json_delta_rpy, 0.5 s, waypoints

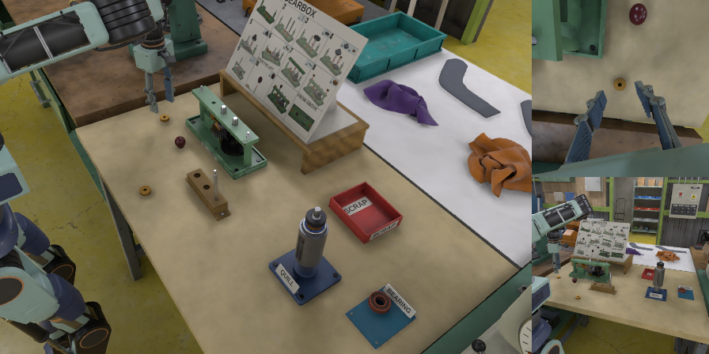R 533 145 76, 0 -1 -100, -95 -31 0, 58. Base. Camera 65 -837 826, 48 52 -71, 76 -64 5

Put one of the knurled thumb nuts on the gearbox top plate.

{"arm": {"position": {"x": -0.1, "y": 0.4, "z": -14.9}, "rotation": {"roll": 0.3, "pitch": -0.3, "yaw": -0.1}}}
